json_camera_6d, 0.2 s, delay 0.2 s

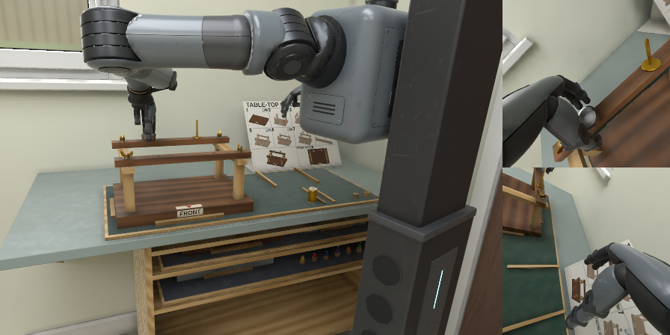R 178 -195 1306, -4 96 29, -96 -12 26, 96, tips 17 -9 123, 29 102 125, 6 105 125, -13 40 66. L -310 -102 1066, -4 96 28, 24 28 -93, 58, tips 17 -10 123, 27 -84 125, 6 -84 125, -13 -40 67. Base. Camera 432, 4 -96 -29
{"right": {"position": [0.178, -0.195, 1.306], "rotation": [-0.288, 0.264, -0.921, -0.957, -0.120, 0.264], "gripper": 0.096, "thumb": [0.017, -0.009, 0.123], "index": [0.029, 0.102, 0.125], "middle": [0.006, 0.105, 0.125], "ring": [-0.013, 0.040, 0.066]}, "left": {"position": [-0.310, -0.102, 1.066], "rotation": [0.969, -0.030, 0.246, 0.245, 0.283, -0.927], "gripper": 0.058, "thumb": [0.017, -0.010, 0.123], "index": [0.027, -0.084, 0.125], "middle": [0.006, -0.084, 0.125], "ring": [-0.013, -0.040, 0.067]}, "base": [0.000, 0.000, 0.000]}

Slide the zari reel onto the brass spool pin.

{"right": {"position": [0.184, -0.189, 1.254], "rotation": [0.143, 0.292, -0.946, -0.989, 0.004, -0.149], "gripper": 0.054, "thumb": [0.017, 0.014, 0.124], "index": [0.027, 0.080, 0.125], "middle": [0.006, 0.084, 0.125], "ring": [-0.013, 0.041, 0.066]}, "left": {"position": [-0.308, -0.122, 1.020], "rotation": [0.998, 0.058, -0.032, -0.047, 0.280, -0.959], "gripper": 0.058, "thumb": [0.017, -0.009, 0.123], "index": [0.027, -0.084, 0.125], "middle": [0.006, -0.085, 0.125], "ring": [-0.013, -0.041, 0.066]}, "base": [0.000, 0.000, 0.000]}
